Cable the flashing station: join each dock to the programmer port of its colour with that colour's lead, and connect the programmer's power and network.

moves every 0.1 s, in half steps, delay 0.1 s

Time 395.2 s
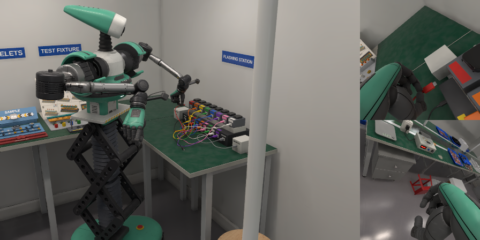C519 R463629553500600500488500401008t517530606i518564608m506543574r490540566l479539560e388569545 L504662787506600503551499414000t517461607i519447609m507455564r490457557l478458552e446574794

L524514496t504476482i505523480r500500499
L511506498
hold
hold
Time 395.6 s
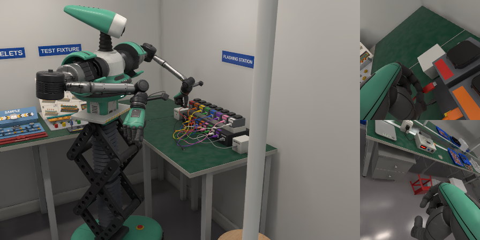C519 R463629553500600500488500401008t517530606i518564608m506543574r490540566l479539560e388569545 L507664786506600503551499414000t517461607i519448609m507455563r490457556l478458551e450575793

L502500504499502497500
L506500506498502496500
L508500510498502496500
L511498509497502498500
L511498509
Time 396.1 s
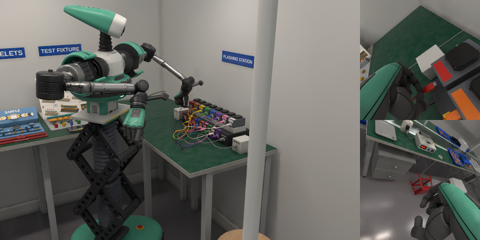C519 R463629553500600500488500401008t517530606i518564608m506543574r490540566l479539560e388569545 L508664788509600502550497413000t517461607i519448609m507455563r490457556l478458551e449575793

L510500507498502499500
L511500505
L511500505
L511498505
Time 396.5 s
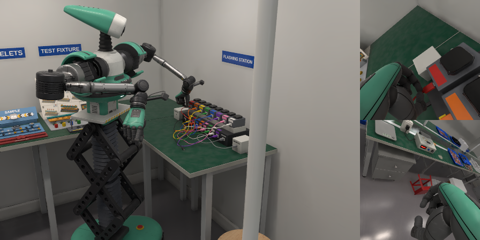C519 R463629553500600500488500401008t517530606i518564608m506543574r490540566l479539560e388569545 L511664789509600501549496413000t517461607i519447609m507455563r490457556l478458551e449575793

L513498506
L513498506
L513500506
hold
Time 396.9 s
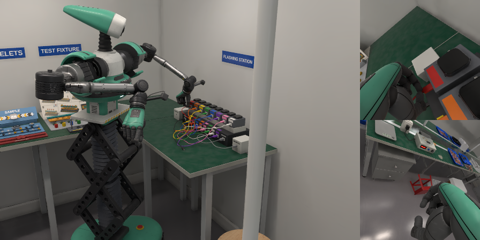C519 R463629553500600500488500401008t517530606i518564608m506543574r490540566l479539560e388569545 L512664790509600501549496413000t517461607i519447609m507455563r490457556l478458551e450575793

hold
hold
Lt504478484i505521482l500500501
Lt502489493i502509491m500501504r500502503l501502502
Lt501502498i500495497m499502508r500501505l500501504
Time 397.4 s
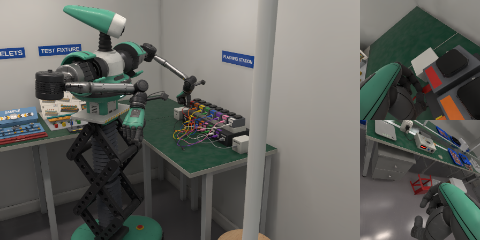C519 R463629553500600500488500401008t517530606i518564608m506543574r490540566l479539560e388569545 L512664790509600501549496413000t517461606i519447608m507456566r490458558l478460552e450575793

Lt501508501i499490499m499501508r500502506l500502505
Lt501510502i498490500m500500506l500501504
Lt500508501i498491501m500500502r500500502
Lt500502499i499498500m500500502r500500502l501500502
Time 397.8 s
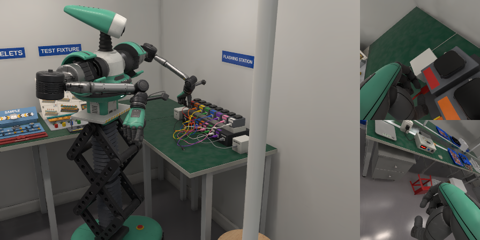C519 R463629553500600500488500401008t517530606i518564608m506543574r490540566l479539560e388569545 L513664790509600501549496413008t517470607i518436608m506457573r490460563l478461557e451575793

Lt500499499i500501500m500499502r500500502
L498498499r500500502l501500502
L497500498r500500502
L497500498
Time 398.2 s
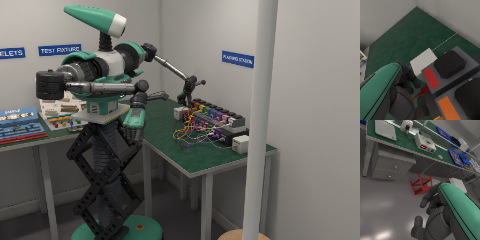C519 R463629553500600500488500401008t517530606i518564608m506543574r490540566l479539560e388569545 L513664790509600501549496413007t518469606i518437608m506456575r490459565l479461559e451575793

L496500500
L496498500
L497494498
L492488495500502500500
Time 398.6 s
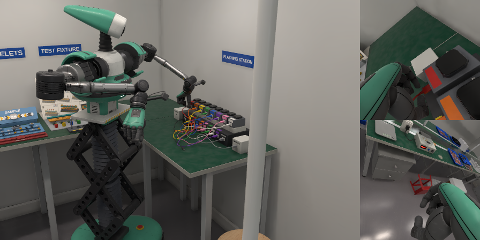C519 R463629553500600500488500401008t517530606i518564608m506543574r490540566l479539560e388569545 L512663790509600501549496413007t518469606i518437608m506456575r490459566l479461559e450575793

L485480490500506500500e475502505
L471476482502512501500e465500506
L463474469502520501500e458494506
L458476454502528501500e462490504
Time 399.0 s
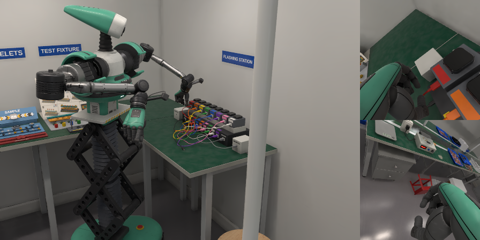C519 R463629553500600500488500401008t517530606i518564608m506543574r490540566l479539560e388569545 L507659786509600501541497409007t518469606i518437608m506456575r490459566l479461559e443574794

L462484437502534501500e469492504
L473494423501538503500
L487504413501540503500
L499512406501542503500
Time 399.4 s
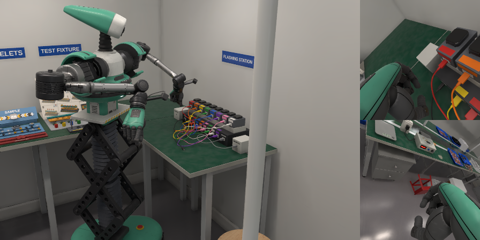C519 R463629553500600500488500401008t517530606i518564608m506543574r490540566l479539560e388569545 L501657771508600500517498401007t518469606i518437608m506456575r490459566l479461559e442573794

L502518404502540501500
L505522403502540501500
L505522403501540503500
L505522403501542503500
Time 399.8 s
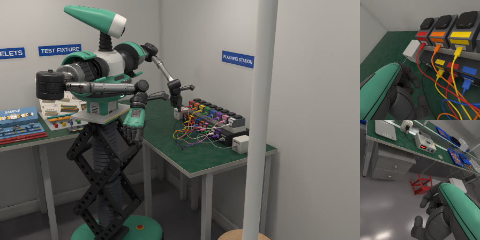C519 R463629553500600500488500401008t517530606i518564608m506543574r490540566l479539560e388569545 L502662749506600499485500401007t518469606i518437608m506456575r490459566l479461559e456576791

L504522405501542503500
L505522403500542500500
L505524403500540500500
L505522403502540501500e582526446
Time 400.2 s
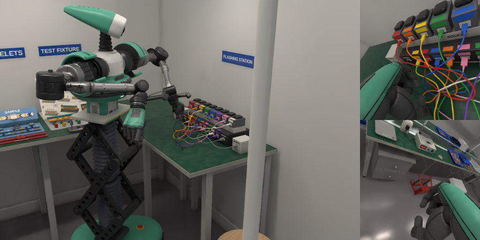C519 R463629553500600500488500401008t517530606i518564608m506543574r490540566l479539560e388569545 L502667729505600498457501410007t518469606i518437608m506456575r490459566l479461559e472582783

L504522405501540503500
L507520404501542503500
L504524405501540503500
L504524405502540501500
